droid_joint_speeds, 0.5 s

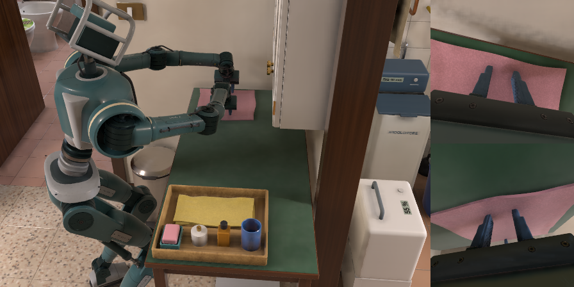R joints 77 -5 -92 52 -99 48 -3, 581 157 21, 28 48 -83, -87 49 -1, 36. L joints 79 21 -86 37 -120 77 81, 674 325 23, 20 34 -92, 87 -50 0, 36. Torso joints 277. Base. Camera -156 -1422 1116, 32 74 -59, 91 -41 -2

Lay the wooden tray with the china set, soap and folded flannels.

[-0.03, -0.03, 0.00, -0.06, 0.01, -0.01, -0.04, 0.75, -0.03, -0.04, 0.00, -0.08, 0.00, -0.06, -0.03, 0.76, -0.001, 0.000, 0.000, 0.000]
